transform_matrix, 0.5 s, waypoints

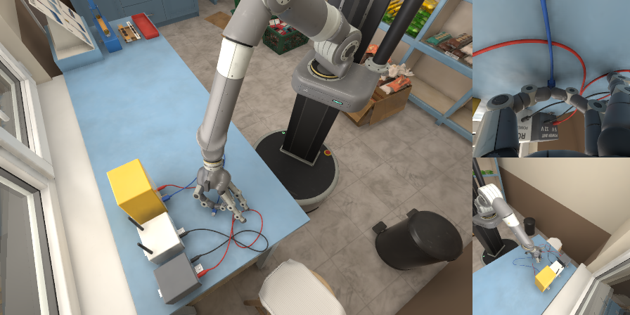R 681 -112 774, 39 22 -89, -30 95 10, 0, tips 0 -12 157, 30 108 169, 0 8 160, -30 111 168. Camera 896 117 1561, -46 -29 -84, -53 85 0
matrix: -0.871 -0.300 0.390 0.681 -0.228 0.948 0.220 -0.112 -0.435 0.102 -0.894 0.774; gripper: 0.000; thumb: 0.000 -0.012 0.157; index: 0.030 0.108 0.169; middle: 0.000 0.008 0.160; ring: -0.030 0.111 0.168

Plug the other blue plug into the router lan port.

matrix: -0.873 -0.300 0.385 0.680 -0.221 0.946 0.236 -0.115 -0.435 0.122 -0.892 0.772; gripper: 0.009; thumb: 0.000 -0.018 0.158; index: 0.030 0.124 0.157; middle: 0.000 0.015 0.160; ring: -0.030 0.123 0.159
